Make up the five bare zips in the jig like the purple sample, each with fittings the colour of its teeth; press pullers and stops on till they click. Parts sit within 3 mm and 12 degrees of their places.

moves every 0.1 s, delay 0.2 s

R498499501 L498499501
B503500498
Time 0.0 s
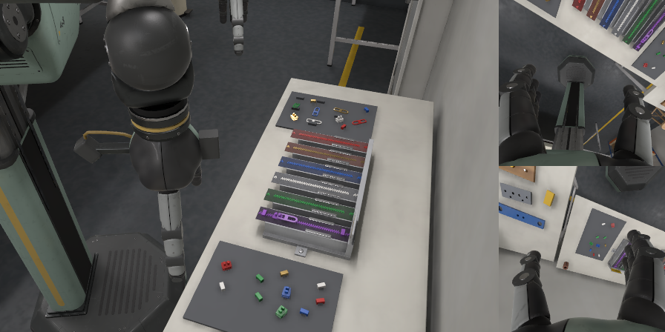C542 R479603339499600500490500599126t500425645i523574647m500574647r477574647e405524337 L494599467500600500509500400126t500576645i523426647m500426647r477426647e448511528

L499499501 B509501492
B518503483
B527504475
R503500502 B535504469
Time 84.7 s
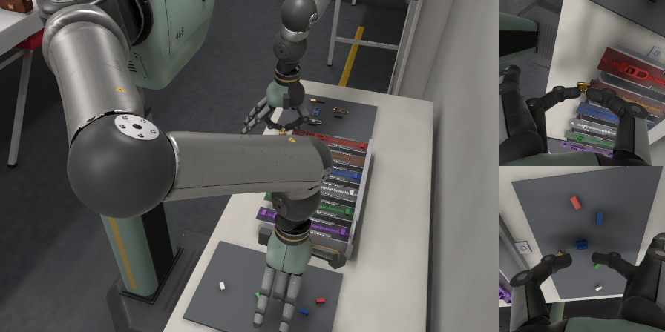C542 R519679364499600498469497405027t500477629i523601631m500521631r477601630e470568327 L521668468498600500599502489006t500515629i523409638m500491631r477404635e562566522

L498509499500504500500e500504494
R499499501
hold
hold
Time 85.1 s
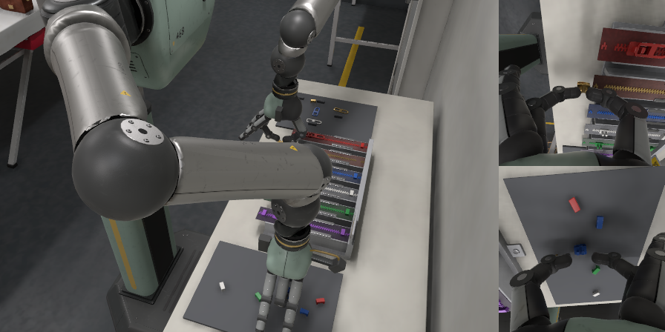C542 R519682364499600497470496405027t500477629i523601631m500521631r477601630e471569327 L520674465497600500595503469006t500515629i523409638m500491631r477404635e562570517

L500500502
hold
hold
R500499502 L500500502
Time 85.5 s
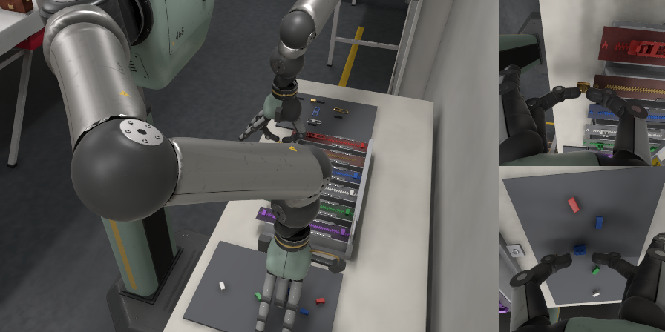C542 R519682364499600497470497405027t500477629i523601631m500521631r477601630e471569327 L520674465498600500595502469006t500515629i523409638m500491631r477404635e562570517

R500499503 L500500503
hold
hold
hold
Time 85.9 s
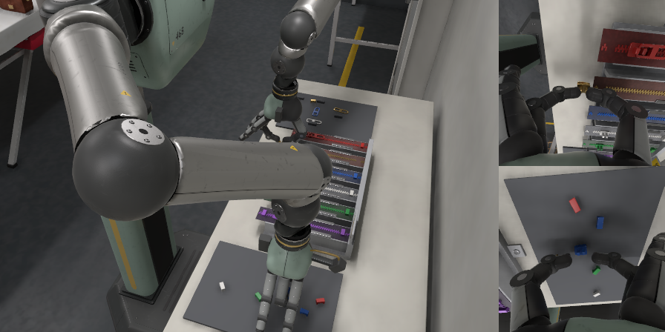C542 R519682364499600497470497405027t500477629i523601631m500521631r477601630e471569327 L520674465498600500595502469006t500515629i523409638m500491631r477404635e562570518

L499500501499500499500
L500500501498500497500
L501500502498501496500
L501499501
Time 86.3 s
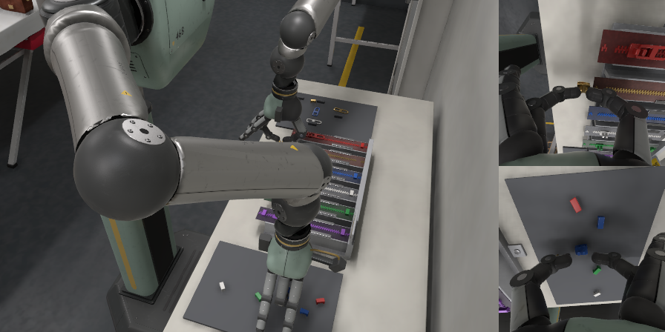C542 R519682364499600497470497405027t500477629i523601631m500521631r477601630e471569327 L521674465499600499595500469006t500515629i523409638m500491631r477404635e562570518

L502499500500500499500
L502500500
L502500500
L502499501
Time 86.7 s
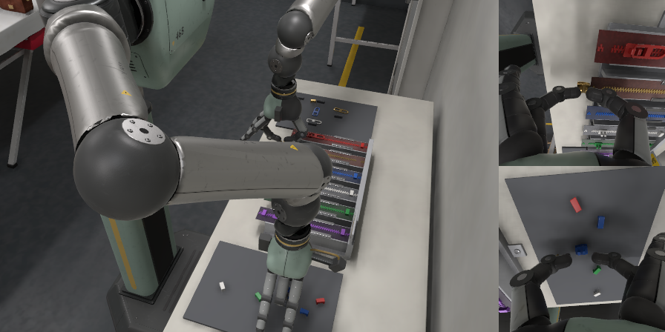C542 R519682364499600497470496405027t500477629i523601631m500521631r477601630e471569327 L522674465502600498595498469006t500515629i523409638m500491631r477404635e562570517

L502499501
L502500500
L503500500
L503500500
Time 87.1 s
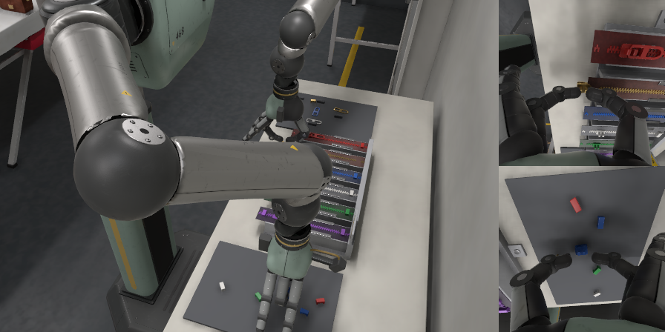C542 R519682364499600497470496405027t500477629i523601631m500521631r477601630e471569327 L523674465502600498595498469006t500515629i523409638m500491631r477404635e562570518

L503499500
hold
hold
L499500501
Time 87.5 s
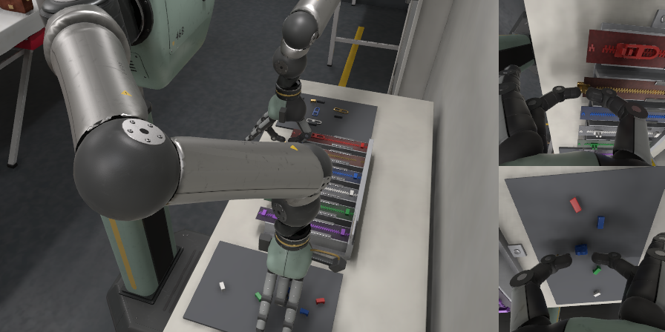C542 R519682364499600497470497405027t500477629i523601631m500521631r477601630e471569327 L524674465502600498595498469006t500515629i523409638m500491631r477404635e562570518

hold
hold
hold
L499499500
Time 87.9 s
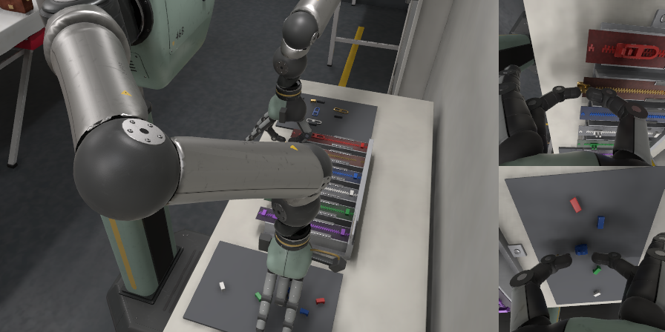C542 R519682364499600497470497405027t500477629i523601631m500521631r477601630e471569327 L524674465502600498595498469006t500515629i523409638m500491631r477404635e562570518

hold
hold
R500501500500497500500 L502500500
R500503499500495500500t500502500i500502498m500498500 L505501499
R499504500t500505500m500495500 L510500498
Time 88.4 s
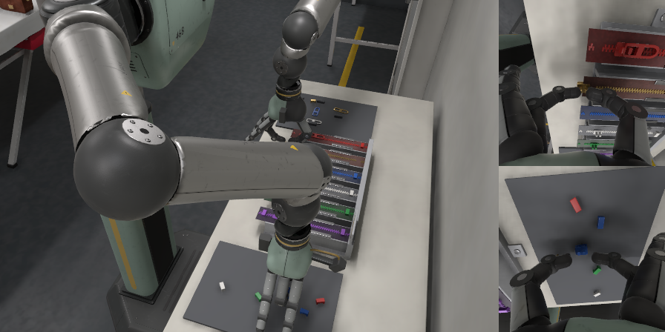C542 R519682364499600497471497404027t500477629i523601631m500521631r477601630e471569327 L524674464502600498595498469006t500515629i523409638m500491631r477404635e562570518

R499504501m500495500 L514500496
R499503501t500504500i500502498m500495500 L517500495
Rt500503500m500495500 L515499496
R500500501t500503500m500495500 L512499497
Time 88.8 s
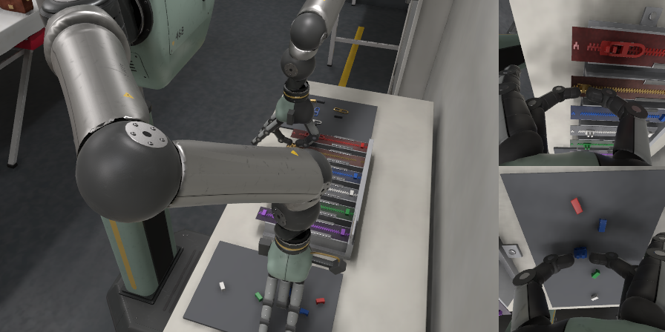C542 R519684364499600497474497403019t500481629i523600631m500517631r477601630e471570328 L529674463502600499595498469006t500515629i523409638m500491631r477404635e562570519

Rt500503500m500495500 L508498498
R499499501t500504500m500495500
Rt500504500m500495500
Rt500500499m500497499
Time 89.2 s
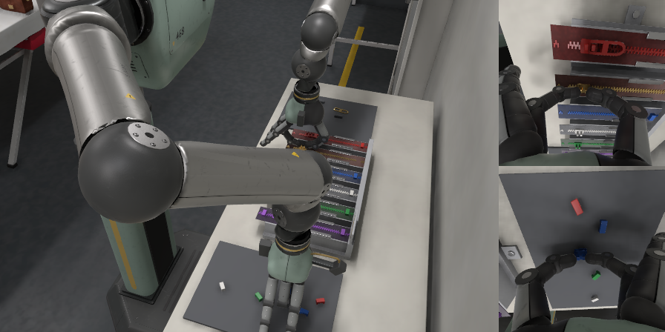C542 R519684364499600497474497403009t500484630i523600632m500511631r477601630e472570328 L534674461502600498595498469006t500515629i523409638m500491631r477404635e562569521

Rt500501498i500501499m500497497r500500499
Ri500499501r500498502
Rt500503499i500498502m500497499r500497502
R499500500r500498502
Ri500498501
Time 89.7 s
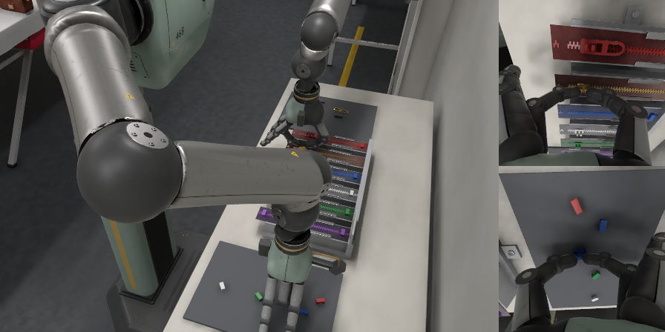C542 R519684364499600497474497403007t500485629i523599632m500509630r477599632e472570328 L534674461502600498595498469006t500515629i523409638m500491631r477404635e562569521

Rt500502499i500498501r500496503
Ri500499501r500498502
Ri500495503
Ri500495503r500499501
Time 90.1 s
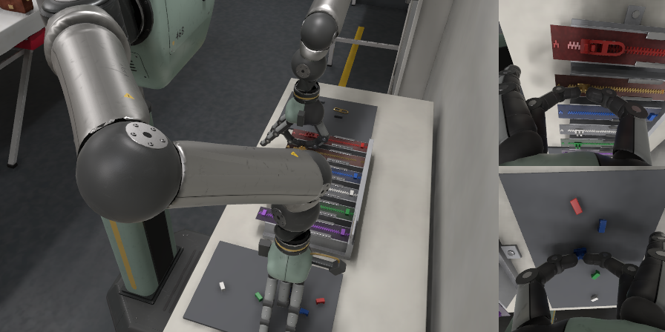C542 R519684364499600497474497403007t500485629i523596635m500509631r477597634e471570327 L534674461502600498595498469006t500515629i523409638m500491631r477404635e562569521

R499498501i500498502m500496498r500499500 Lt500499499m500502499
R499495501i500499501r500500499 Lt500499500m500501500
R500489502 L499498501t500501500m500499500
R499483503i500502498
